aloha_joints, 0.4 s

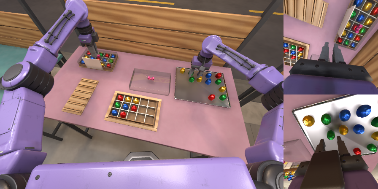R joints 85 50 89 73 -60 -102 69, 595 -346 915, -1 0 -100, -25 -97 0, 42. L joints 91 21 104 41 -57 -124 -32, 673 242 1032, 0 0 -100, 100 -8 0, 17. Torso joints 762. Base. Head -2 58. Camera 120 -3 1463, 53 -2 -85, -3 -100 0
[1.588, 0.367, 1.808, 0.715, -0.992, -2.166, -0.557, 0.18, 1.483, 0.871, 1.549, 1.271, -1.044, -1.778, 1.205, 0.44, 0.762, 0.000, 0.000, 0.000, -0.035, 1.011]

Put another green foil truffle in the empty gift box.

[1.588, 0.366, 1.808, 0.714, -0.992, -2.167, -0.557, 0.18, 1.479, 0.873, 1.547, 1.276, -1.054, -1.767, 1.204, 0.44, 0.762, 0.000, 0.000, 0.000, -0.034, 1.010]
